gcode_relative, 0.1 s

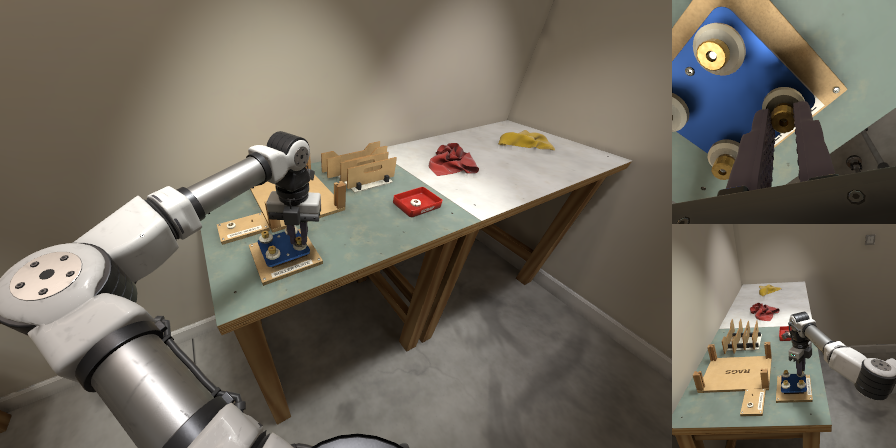R 709 199 74, 0 0 -100, 12 -99 0, 16. Base. Camera 254 17 510, 76 15 -63, 19 -98 0

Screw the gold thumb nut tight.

G91 G1 X0.0 Y0.0 Z0.0 A0.1 B0.1 C-12.9 S0.0
